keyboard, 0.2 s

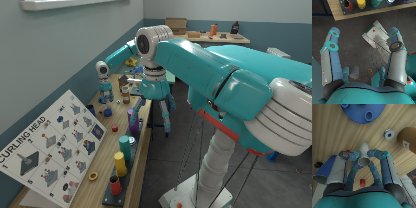R -310 583 892, 0 100 -1, 93 0 -36, 24, tips 0 -18 124, 19 0 123, 0 20 124, -19 0 123. L 0 307 388, 0 100 0, -52 0 86, 126, tips 0 73 123, 73 0 123, 0 -73 123, -73 0 123. Base. Camera 663, 1 57 82, 100 -2 0

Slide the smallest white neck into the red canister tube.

R> r12 s1 x15
